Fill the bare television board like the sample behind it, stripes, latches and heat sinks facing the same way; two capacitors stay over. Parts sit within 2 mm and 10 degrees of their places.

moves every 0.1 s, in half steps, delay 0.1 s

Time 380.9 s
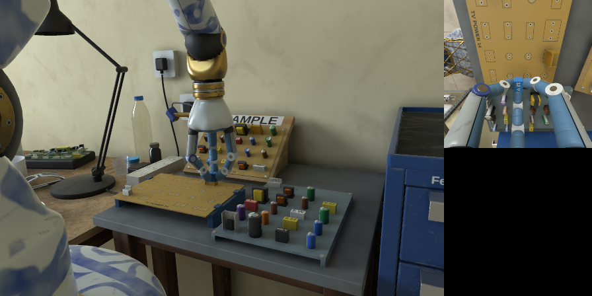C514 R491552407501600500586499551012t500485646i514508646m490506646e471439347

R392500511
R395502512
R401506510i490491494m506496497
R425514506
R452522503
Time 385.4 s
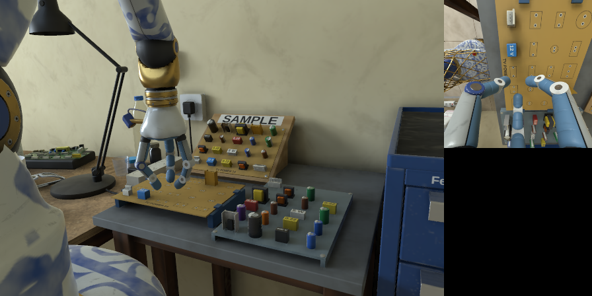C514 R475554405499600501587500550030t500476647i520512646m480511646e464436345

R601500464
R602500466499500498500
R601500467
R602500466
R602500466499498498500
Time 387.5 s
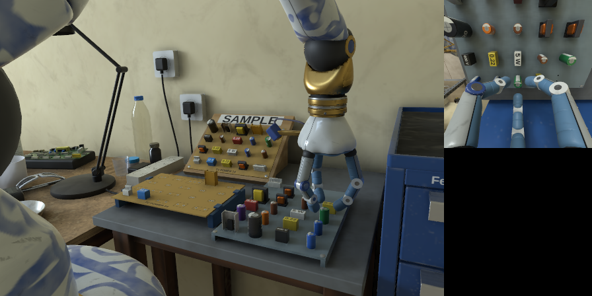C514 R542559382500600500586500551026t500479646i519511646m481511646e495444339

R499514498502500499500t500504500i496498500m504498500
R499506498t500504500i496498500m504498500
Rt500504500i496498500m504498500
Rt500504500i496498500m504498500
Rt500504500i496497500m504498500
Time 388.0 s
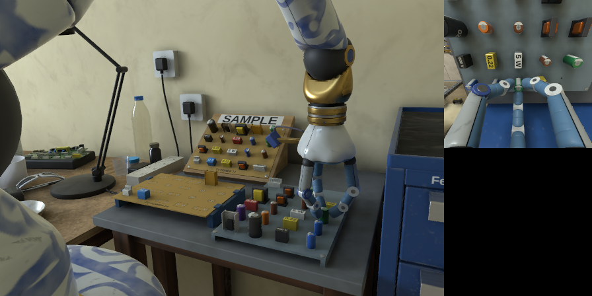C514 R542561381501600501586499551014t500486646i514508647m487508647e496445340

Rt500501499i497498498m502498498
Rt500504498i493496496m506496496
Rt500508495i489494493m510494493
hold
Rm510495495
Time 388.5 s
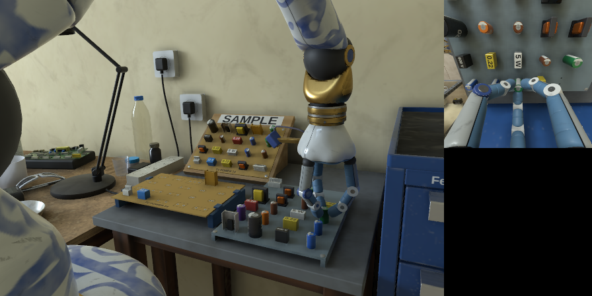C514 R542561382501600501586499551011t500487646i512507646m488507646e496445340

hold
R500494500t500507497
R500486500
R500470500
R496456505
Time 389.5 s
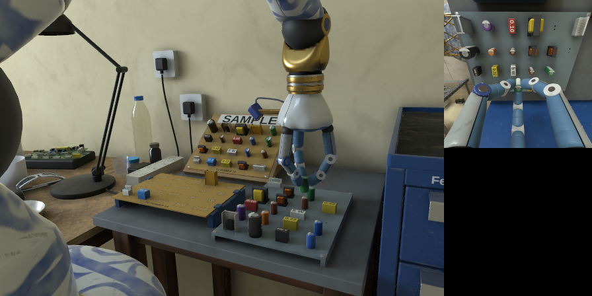C514 R533549391501600501586499551011t500487646i512507646m488507646e489440339

R426500573
R426500573
R426500573
R428502569
R432506564
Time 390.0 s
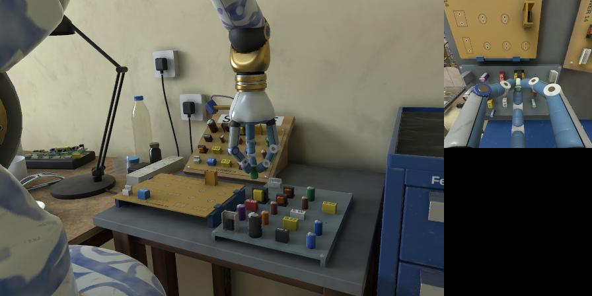C514 R512549411501600500586499551011t500487646i512507646m488507646e480443348

R448516549
R468524531501498502500
R486522514
R496514505
hold
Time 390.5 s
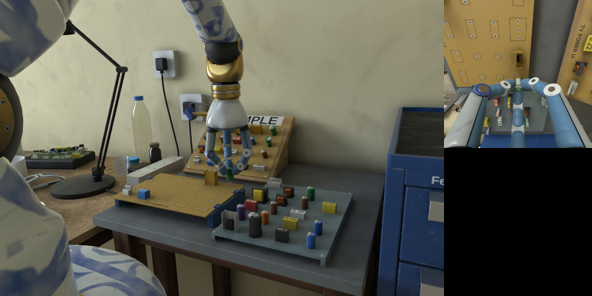C514 R502554420500600500586499551011t500487646i512507646m488507646e476449356

hold
hold
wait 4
R500502500
R499506498500502500500
R499508498
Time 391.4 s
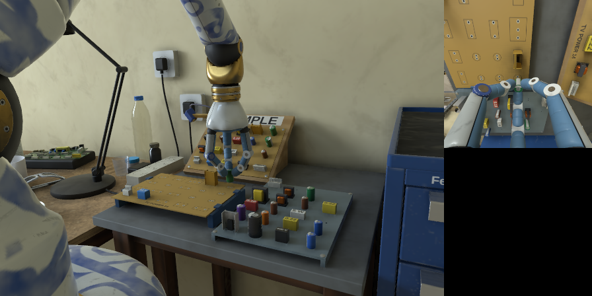C514 R502555420500600501586499551011t500487646i512507646m488507646e476449356

R500508500
R500506500
R500506500
R499506498
R500506500
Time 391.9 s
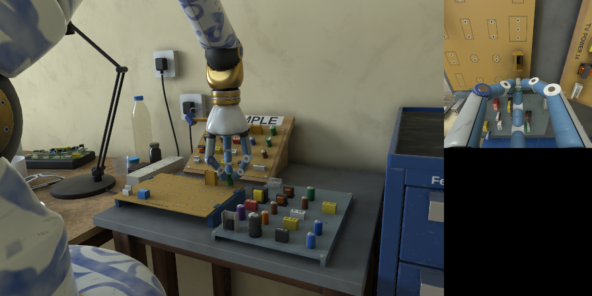C514 R502557420500600501586499551011t500487646i512507646m488507646e476450357

R500504500
R500502500
Rt500508496i491494495m509495496
hold
hold
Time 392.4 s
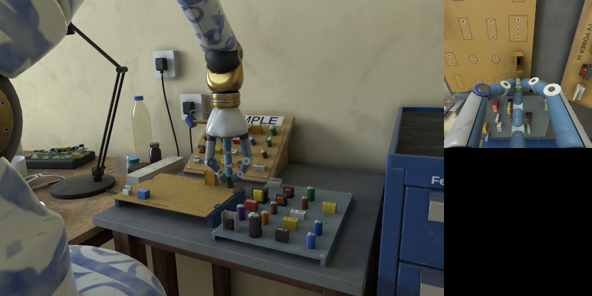C514 R502558420500600501586499551011t500487646i512507646m488507646e476450357

Rt500504498i495497498m505498498
Rt500500501i499500500m500500499
Rt500499500i501500500m499500500
Rt500498500i501501500m499501500
Rt500498499i502501499m498501499
Rt500497500i502501500m498501500
Rt500492500i506504500m493504500
Rm494503501
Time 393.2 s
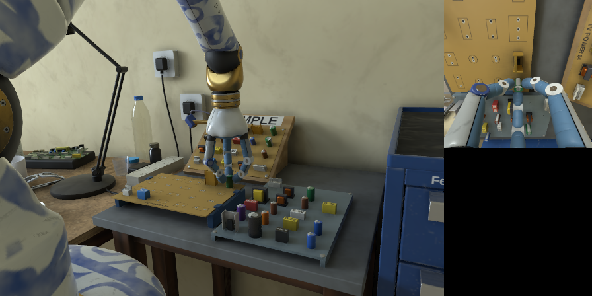C514 R502558420500600501586499551017t500484646i515508646m485508646e476450357

hold
hold
R500496500i501501500m499501500
R500490500
R503480501i501500500
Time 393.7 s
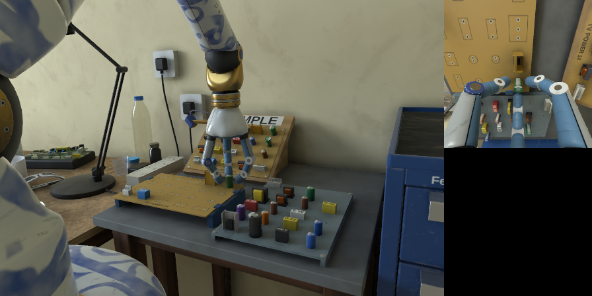C514 R502558420500600501586499551030t500477646i520512646m480511646e476450357

R507468500
R529464505
R561470512
R587490519
R603514521
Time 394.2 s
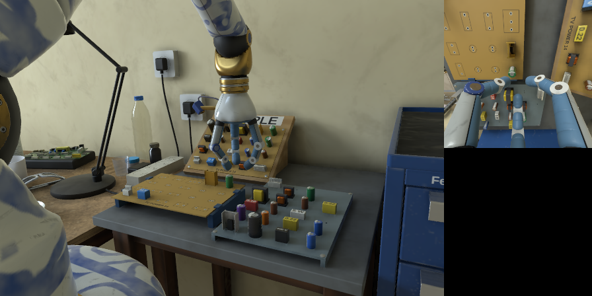C514 R509550422500600501586499551031t500477646i521512646m479512646e479450356

R596534518
R569546514
R539542508
R515528504
R503514501
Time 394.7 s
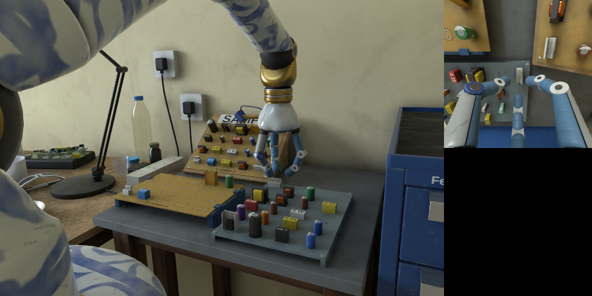C514 R530558426500600500586500551031t500477646i521512646m479512646e491465361

hold
hold
hold
hold
hold
R500512500t500504500i496498500m504498500
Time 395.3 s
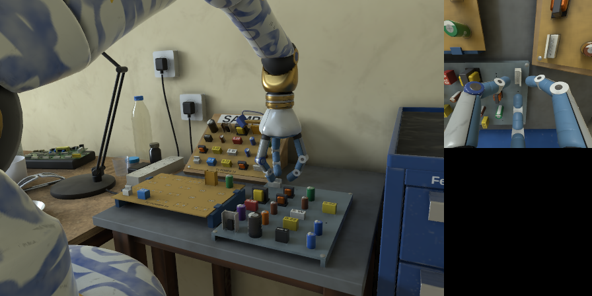C514 R530560426500600501586499551031t500477646i521512646m479512646e491466362

R498522501
R498520501t500504500i496498500m504498500
R500512500t500504500i496498500m504498500
R500506500t500504500i496498500m504498500
Rt500504500i496498500m504498500
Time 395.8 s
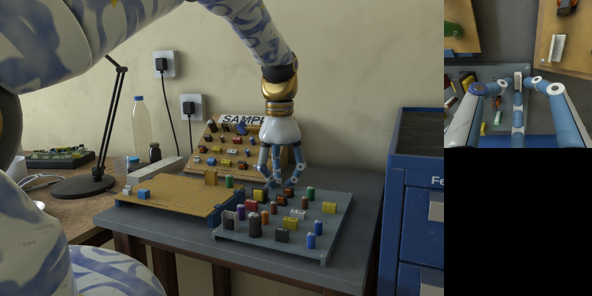C514 R530564426500600500586499551020t500483646i516509647m484509646e492468363

R500500500t500504500i496497500m504497500
Rt500504500i496497500m504497500
Rt500499500i500499500m504497500
Ri500500499m504498500
Rm505498500
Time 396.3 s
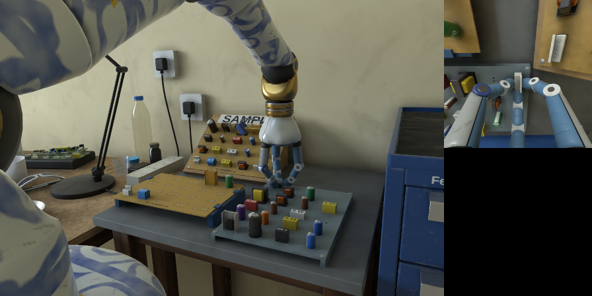C514 R530564426500600501586499551012t500485647i513508647m489506647e492468363

Rt500503499i495497498m503499498
Rt500506498i492495497m505497496
Ri493496498m504498497
Ri493496497m505497497
Rt500505498i493495496m506497497
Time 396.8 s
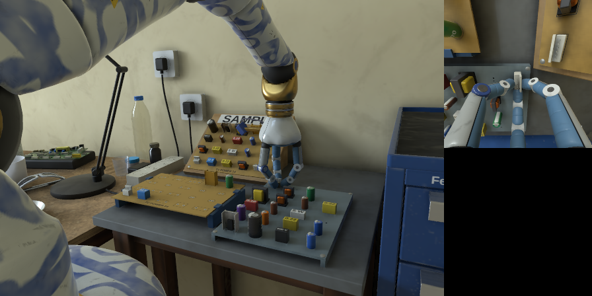C514 R530565426500600501586499551008t500486646i511507647m492505646e492468363

Rt500506498i492495496
hold
hold
hold
R500494500
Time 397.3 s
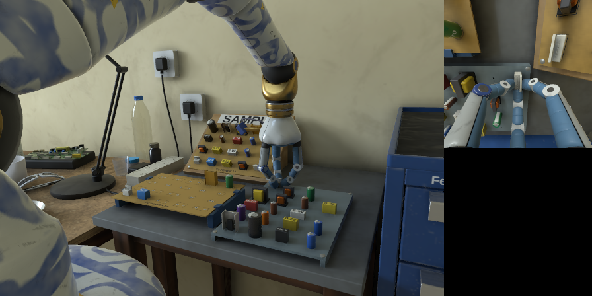C514 R530565426500600501586499551008t500486646i511507647m492505646e492468363

R500486500498498501500t500506497i492494495
R499472498500496500500m507497496
R495460496500490500500
R486458490500472500500
R476466482500450500500
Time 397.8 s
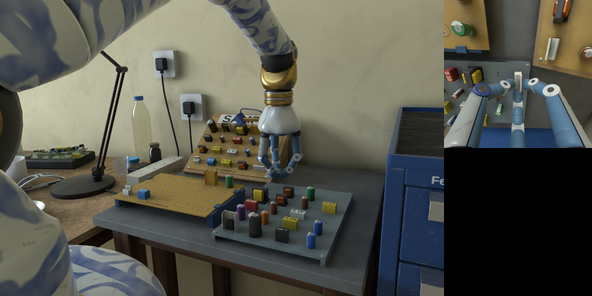C514 R529558426500600500582500557008t500486646i511507646m492505646e491465361

R466478477500434500500t500507497i491493495e500458471
R462490475499424498500t500508496i490492494m508496495
R461498473499420498500i489492493m509496495
R460500472500420500500
R460498472500420500500
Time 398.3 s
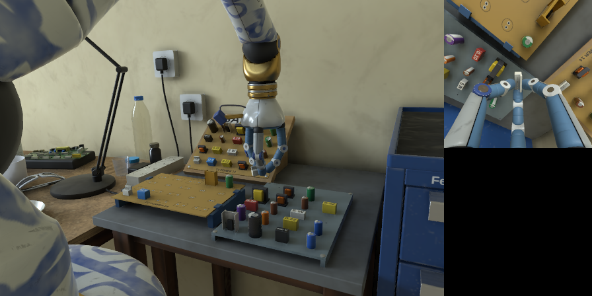C514 R520554419501600500528499596007t500487646i511507646m492505645e490454354

R461498473499420498500m508496496
R459498474497420499500
R461498473498420501500
R461498473500420500500
R460498472500420500500
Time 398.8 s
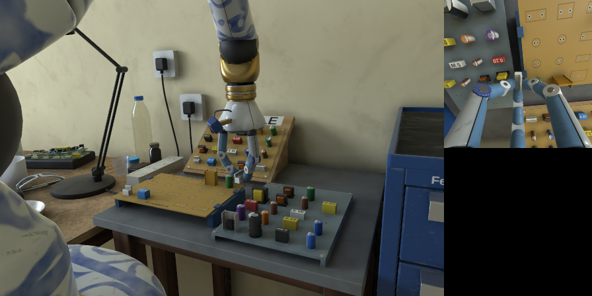C514 R509554411501600501453500588007t500487646i511507646m492505646e490447347

R458498473497420499500
R461498473497420499500
R461500473498420501500
R460500472498420501500
R460498472499420498500
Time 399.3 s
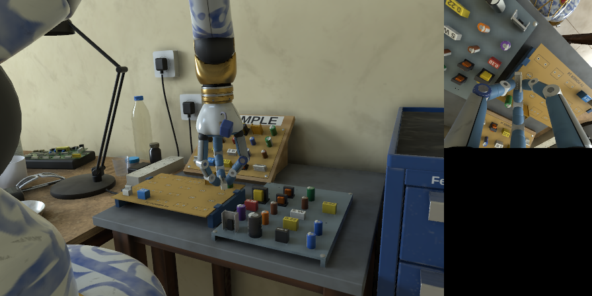C514 R497554404501600500405501530007t500487646i511507646m492505646e490442340

R461498473499420498500
R462500475498422501500
R465502475498428501500
R472508480498446501500
R482514488498464501500t499508496m508497496
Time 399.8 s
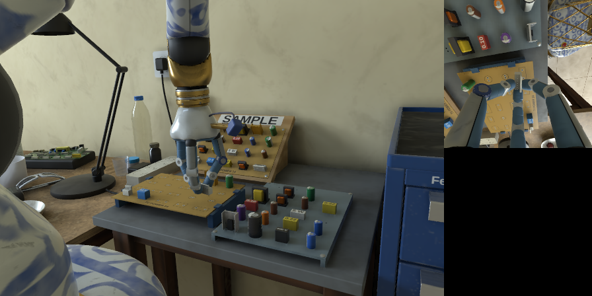C514 R487554396501600500408501460007t500487646i511507646m492505646e491439335

R492516496500482500500
R497512499
hold
hold
hold
hold
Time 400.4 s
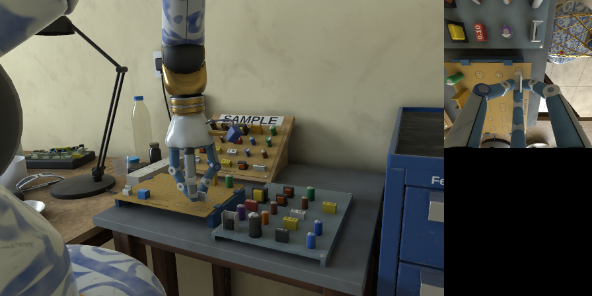C514 R485557395501600500414501449007t500487646i511507646m492505646e492440336

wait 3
R500502500
R499508498
R499510498498498501500
R500510500t499509496i489491493m507498497
R500508500
R500508500
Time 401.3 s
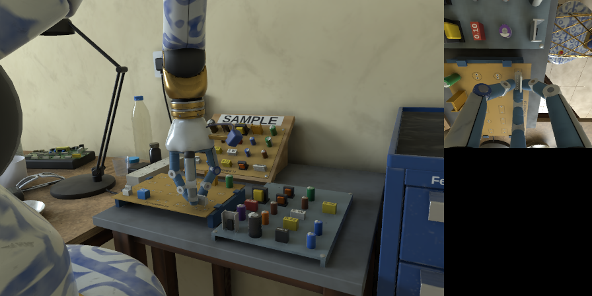C514 R485559395501600499414500449007t500487646i511507646m492505646e492441337

R502506499t499507497i491492494m506497497
R502506499t499505497i492493495m505498497
R500506500t499505497
R500506500t499506497
R500504500t499506497m505498498
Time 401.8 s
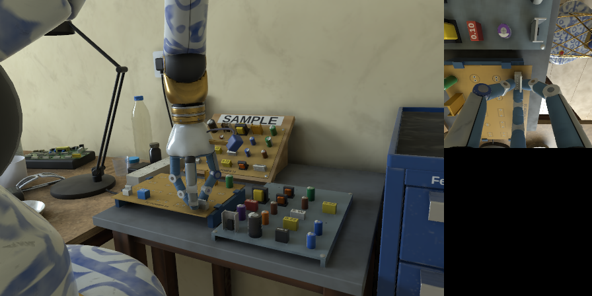C514 R485561395501600499414500449008t500486646i511507646m492505646e493442338

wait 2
Rt500503499i496496498m503499499
Rt500501500i499500500m500500499
Rt500499500i501500500m499500500
Rt500498500i501501500m499501500
Rt500498500i502501500m498501500
Rt500497500i503501500m497502500
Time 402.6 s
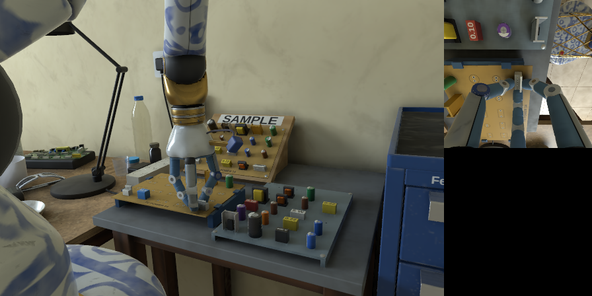C514 R485562395501600499414500449011t500484646i512508646m490505646e493442339

Rt500493500i507503500m492505500
Rt500492500i508503500
Rt500493500i507503500m494503500
Rt500495500i502501500
R500496500t500499501m498501501
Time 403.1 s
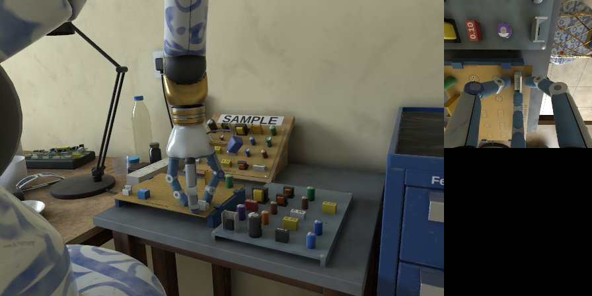C514 R485562395501600499414500449028t500476646i520511646m483510646e493442339

R500492500t500502499i497498499m502499499
R502482499t500507498i493496497m507496497
R502468499t500501500i500500501m499501500
R511462488i500500501m500500501
R528468470t500502499i497498499m502499499
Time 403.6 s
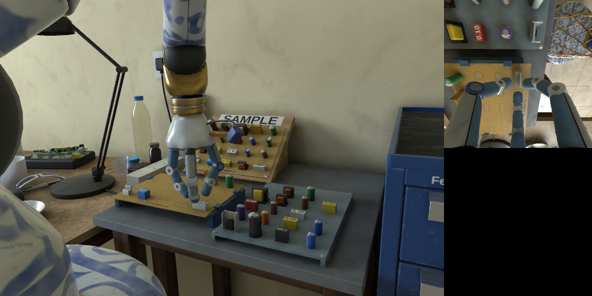C514 R486556395501600499414500449023t500478646i516510646m484509645e492440336

R545480451t500501501i502501501m498501501
R556496439m497502501
R552512444t500499501
R533526466
R516530485
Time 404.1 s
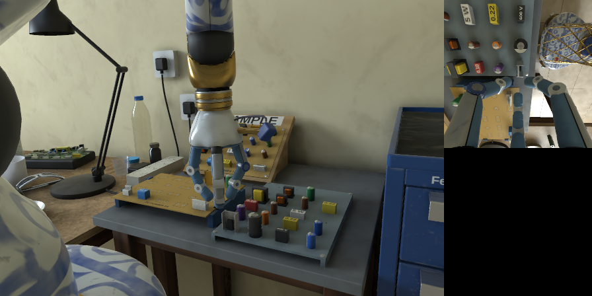C514 R498555382501600499414500449026t500478647i518511647m482511646e494435325

R506524494
R501514497
hold
hold
hold
hold
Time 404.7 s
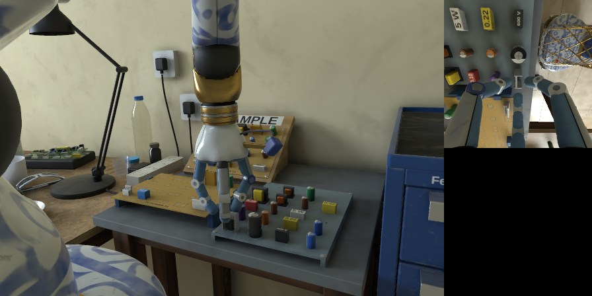C514 R499559380501600499414500449027t500478646i519511647m481511646e496437326

hold
R501506502500502500500t500505500i495497500m504498500
R499514503
R499516503t500505500i495497500m504497500
R500512500t500505500i495497500m504497500
R500510500t500505500i495497500m504497500
